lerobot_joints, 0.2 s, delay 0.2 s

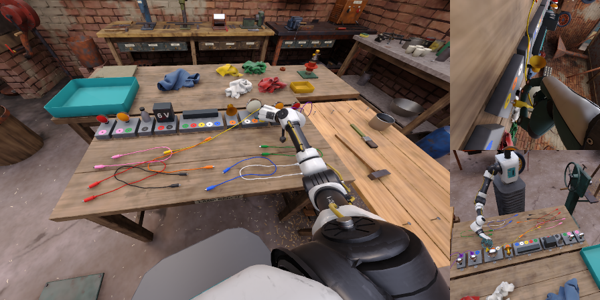R joints 29 41 73 72 -39 -107, 647 -519 868, 77 -43 -48, 50 87 3, 2, tips 18 35 107, 26 57 109, 7 45 63, -10 43 56, -22 42 51. Torso joints 297. Base. Camera 100 -37 1391, 57 -27 -78, -39 -92 3
{"j1.pos": 28.9, "j2.pos": 41.0, "j3.pos": 73.0, "j4.pos": 71.5, "j5.pos": -39.4, "j6.pos": -107.0, "grip.pos": 2, "thumb_x.pos": 18.2, "thumb_y.pos": 34.5, "thumb_z.pos": 106.7, "index_x.pos": 26.1, "index_y.pos": 57.1, "index_z.pos": 109.4, "middle_x.pos": 6.7, "middle_y.pos": 45.2, "middle_z.pos": 62.9, "ring_x.pos": -10.0, "ring_y.pos": 42.9, "ring_z.pos": 55.8, "little_x.pos": -22.0, "little_y.pos": 42.1, "little_z.pos": 50.8, "t1.pos": 297.1, "forward.pos": 0.0, "left.pos": 0.0, "turn_left.pos": 0.0}

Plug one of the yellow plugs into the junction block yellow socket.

{"j1.pos": 28.9, "j2.pos": 41.0, "j3.pos": 73.0, "j4.pos": 71.5, "j5.pos": -39.4, "j6.pos": -106.9, "grip.pos": 0, "thumb_x.pos": 20.8, "thumb_y.pos": 47.4, "thumb_z.pos": 99.4, "index_x.pos": 21.3, "index_y.pos": 44.5, "index_z.pos": 100.8, "middle_x.pos": 6.7, "middle_y.pos": 45.2, "middle_z.pos": 63.3, "ring_x.pos": -10.0, "ring_y.pos": 42.6, "ring_z.pos": 56.3, "little_x.pos": -21.7, "little_y.pos": 42.2, "little_z.pos": 50.7, "t1.pos": 297.1, "forward.pos": -0.1, "left.pos": 0.0, "turn_left.pos": 0.0}
